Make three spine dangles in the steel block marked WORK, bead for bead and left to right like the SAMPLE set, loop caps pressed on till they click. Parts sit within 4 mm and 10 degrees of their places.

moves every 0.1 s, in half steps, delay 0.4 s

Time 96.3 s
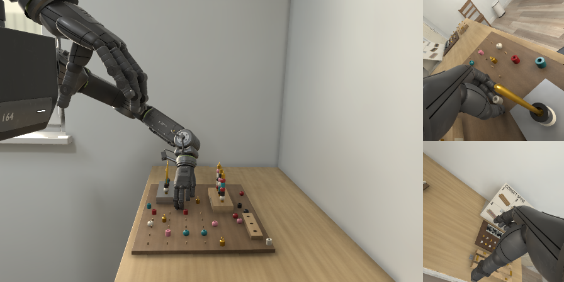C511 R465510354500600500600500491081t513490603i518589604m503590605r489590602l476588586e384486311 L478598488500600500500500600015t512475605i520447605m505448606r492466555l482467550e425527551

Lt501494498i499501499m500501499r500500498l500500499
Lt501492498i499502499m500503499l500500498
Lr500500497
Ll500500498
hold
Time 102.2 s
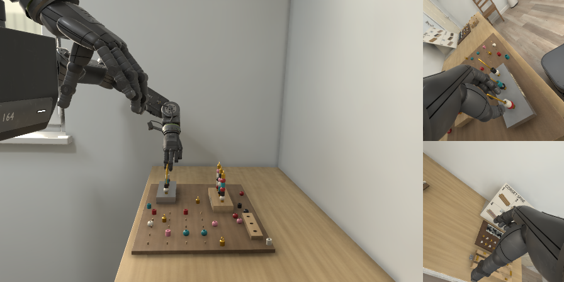C511 R465510355500600500600500491081t513490603i518589604m503590605r489590602l476588586e384486311 L464578529500600500483500598019t513476604i520445606m505445605r492466556l482467550e398501567

L635532514500458498500e589558457
L634534494502458498500e596552448
L630538476502458498500
L628540458502458498500
L624542446502458498500
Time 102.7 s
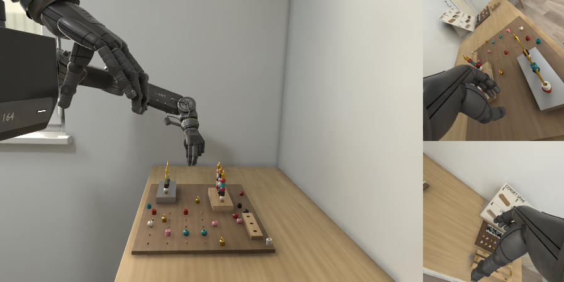C511 R465510355500600500600500491081t513490603i518589604m503590605r489590602l476588586e384486311 L485576534499600499462500592024t512479604i520442606m505442605r492466556l482467550e409510564

L618542441502460498500
L606542443502462498500
L579540456502472498500
L549538472504482498500
L522528485
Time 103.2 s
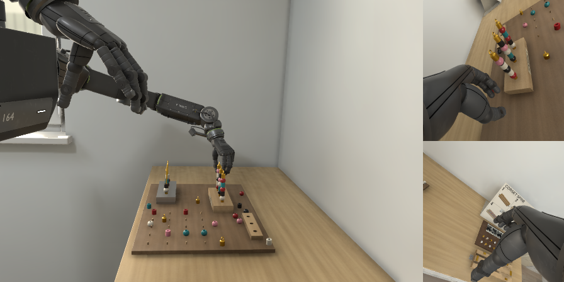C511 R465510355500600500600500491081t513490603i518589604m503590605r489590602l476588586e384486311 L512584530499600499437500578024t512479604i520442606m505442605r492466556l482467550e429520552

L507516495502496498500
hold
hold
hold
L498510498
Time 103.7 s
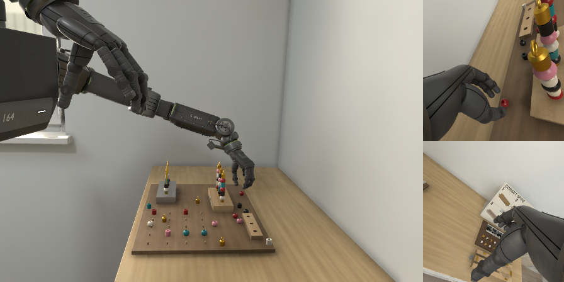C511 R465510354500600500600500491081t513490603i518589604m503590605r489590602l476588586e384486311 L528592521499600499424500565024t512479604i520442606m505442605r492466556l482467550e441525538

L498520498502500500500
L498528498
L498530498502500498500
hold
L498512500
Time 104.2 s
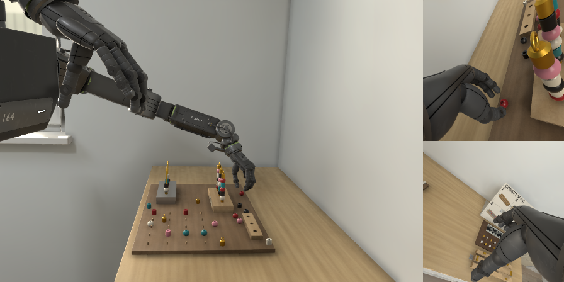C511 R465510354500600500600500491081t513490603i518589604m503590605r489590602l476588586e384486311 L528593521499600499423500564024t512479604i520442606m505442605r492466556l482467550e442526537

L496502500
L496500500t500496500i500505500m500503500
Lt500494500i500507500m500505500
Lm500505500
Lt500496500i500508499m500505500
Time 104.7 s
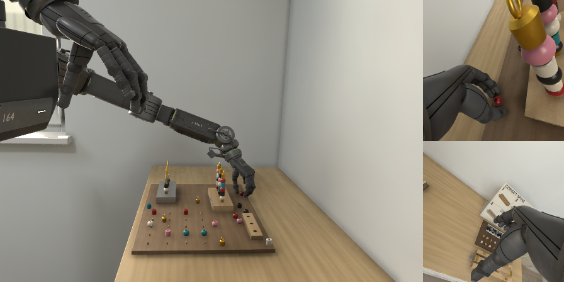C511 R465510354500600500600500491081t513490603i518589604m503590605r489590602l476588586e384486311 L528598521500600500424500564024t512479604i520442606m505442605r492466556l482467550e442529534

Lt500496500i500507499m500505500
Lt500496500i500507500m500505500
Lt500499500i499501500m500501500
Lt501495499i499502499m500502499r500500499l500500499
Lt501494498r500500497l500500498
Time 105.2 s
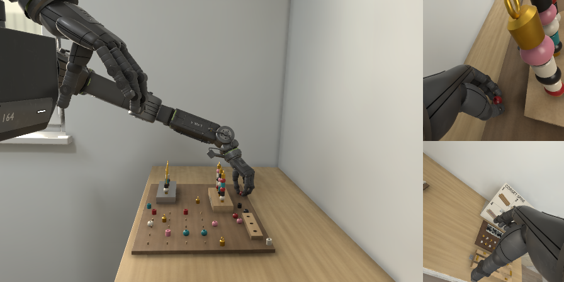C511 R465510354500600500600500491081t513490603i518589604m503590605r489590602l476588586e384486311 L528598521500600500423500564012t513474604i520450606m505448606r492466556l482467550e442529534

Lt501493498i499504498m500504498
Li499504499m500504499l500500498
Lr500500498l500500498
hold
hold
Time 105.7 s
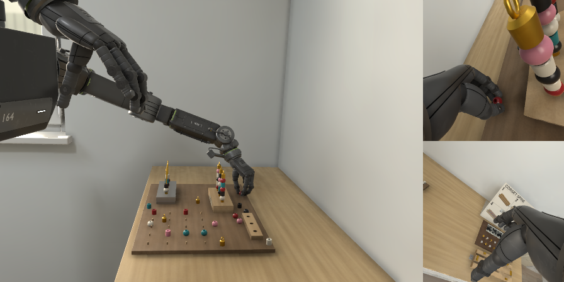C511 R465510354500600500600500491081t513490603i518589604m503590605r489590602l476588586e384486311 L528598521500600500423500564010t512473605i520452606m506450606r492466554l482467549e442529534

L496484500
L490466503
L465446514500504500500
L435436526500508500500
L404430538500514500500
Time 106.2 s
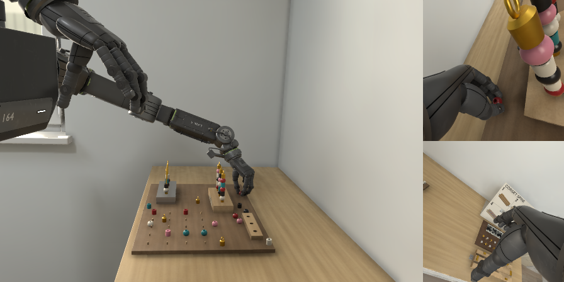C511 R465510354500600500600500491081t513490603i518589604m503590605r489590602l476588586e384486311 L528598521500600500423500564009t512474605i520453606m506451606r492466552l482467547e442529534

L386428542498516500500
L379428545498518500500
L378430543498518502500
L377432531498518502500
L374436511498518502500
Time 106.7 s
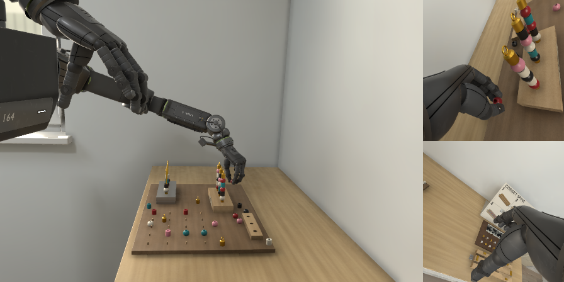C511 R465510354500600500600500491081t513490603i518589604m503590605r489590602l476588586e384486311 L518587525501600501427500568009t512474605i520453606m506451606r492466552l482467547e434523547

L376446477498520502500
L382458442498520502500
L393470412498520502500
L402480395498518502500
L412484392498518502500
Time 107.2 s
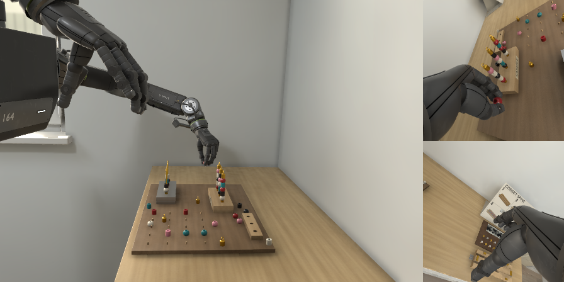C511 R465510355500600500600500491081t513490603i518589604m503590605r489590602l476588586e384486311 L493574532501600501435500576009t512474605i520453606m506451606r492466552l482467547e412510563

L419486395498516502500
L433490416498512500500
L450492436498510500500
L471496461
hold
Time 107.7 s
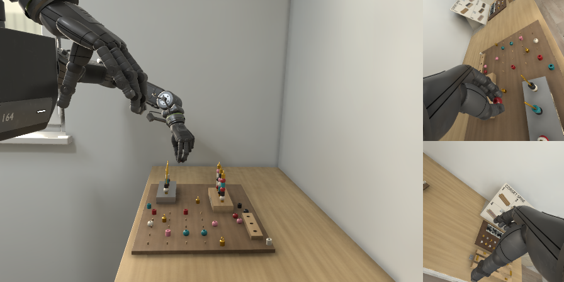C511 R465510354500600500600500491081t513490603i518589604m503590605r489590602l476588586e384486311 L473568514501600501445500584009t512474605i520453606m506451606r492466552l482467547e400502567

hold
hold
L498498500
hold
hold
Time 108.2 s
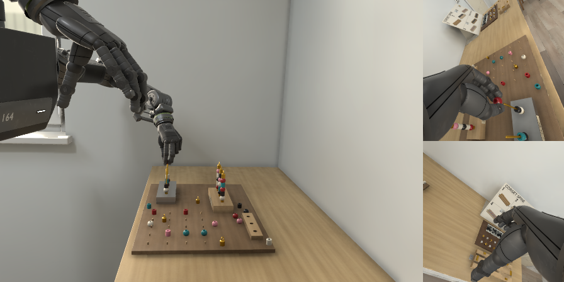C511 R465510354500600500600500491081t513490603i518589604m503590605r489590602l476588586e384486311 L465567503501600500450500587009t512474605i520453606m506451606r492466552l482467547e399501567

L498510500
L498520500
L496530500
L496534500
L496548500
L500560500
L498564500
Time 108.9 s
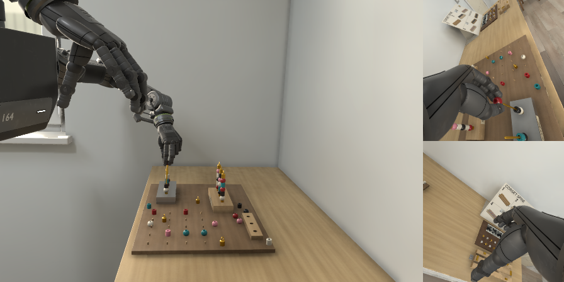C511 R465510354500600500600500491081t513490603i518589604m503590605r489590602l476588586e384486311 L465569503500600500450500587009t512474605i520453606m506451606r492466552l482467547e399502567

L498554498t500495499i500502500m499502499r500499499
L498534498t500498500i500501500m500501500r500499500
L498516500t500501500i500499500m500499500r500501500
Lt500501500r500501500
Lt500502500i500498500m500498500
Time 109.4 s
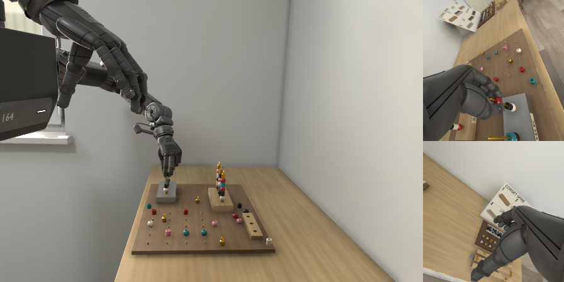C511 R465510354500600500600500491081t513490603i518589604m503590605r489590602l476588586e384486311 L465579503500600500450500587009t512474605i520453606m506451606r492466552l482467547e402505566

L498500500t500502500i500497500m500497500
Lt500505500i500493500m500494500r500500501l500500501
Lt500503499i500493499r500500502
Lt500501499m500497499
Lr500500502l500500501
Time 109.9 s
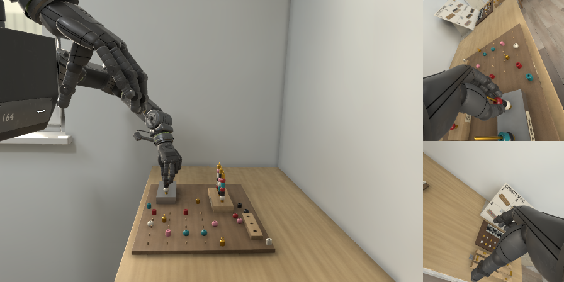C511 R465510354500600500600500491081t513490603i518589604m503590605r489590602l476588586e384486311 L465583503500600500450500587012t512475605i520451606m506449606r492467551l482467547e403507566

Lr500500502l500500501
Ll500500501
Ll500500501
Lr500500501l501500502
hold
